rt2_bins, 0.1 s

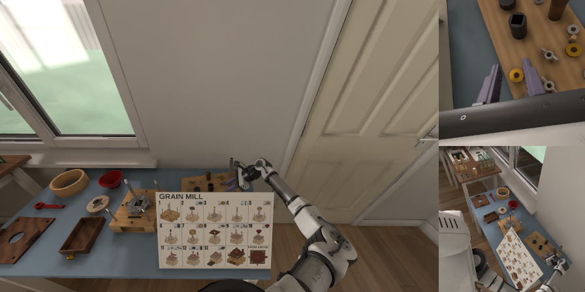R 772 68 65, -10 70 -70, 99 14 0, 32. Base. Camera 256 16 721, 79 15 -60, 18 -98 0

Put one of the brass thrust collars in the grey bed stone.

0 128 128 128 128 128 128 181 128 128 128
